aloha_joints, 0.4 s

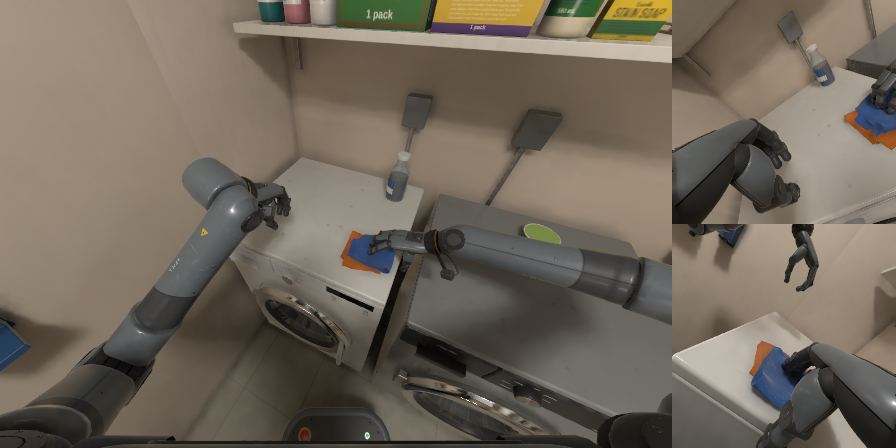R joints 43 77 -65 115 111 -21 -43, 525 -156 860, 13 27 -95, 43 85 30, 92, tips 17 -8 123, 29 101 125, 6 101 125, -17 101 121. L joints 21 33 -19 129 28 -90 27, 545 148 1011, 9 -3 -100, -95 30 -9, 31, tips 17 -23 124, 26 -71 125, 6 -71 125, -15 -71 121. Torso joints 660. Base. Head 0 46. Camera 131 0 1416, 70 0 -72, 0 -100 0
[0.374, 0.579, -0.336, 2.250, 0.495, -1.578, 0.471, 0.33, 0.017, -0.023, 0.124, 0.026, -0.071, 0.125, 0.006, -0.071, 0.125, -0.015, -0.071, 0.121, 0.747, 1.349, -1.130, 2.001, 1.935, -0.367, -0.756, 0.96, 0.017, -0.008, 0.123, 0.029, 0.101, 0.125, 0.006, 0.101, 0.125, -0.017, 0.101, 0.121, 0.660, 0.000, 0.000, 0.000, -0.001, 0.801]

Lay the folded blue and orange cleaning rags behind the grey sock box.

[0.373, 0.579, -0.336, 2.250, 0.495, -1.578, 0.471, 0.33, 0.017, -0.023, 0.124, 0.026, -0.070, 0.125, 0.006, -0.071, 0.125, -0.015, -0.071, 0.121, 0.805, 1.347, -1.197, 2.018, 1.829, -0.356, -0.640, 1.00, 0.017, -0.012, 0.122, 0.029, 0.105, 0.124, 0.006, 0.106, 0.125, -0.017, 0.106, 0.121, 0.660, 0.000, 0.000, 0.000, -0.001, 0.801]
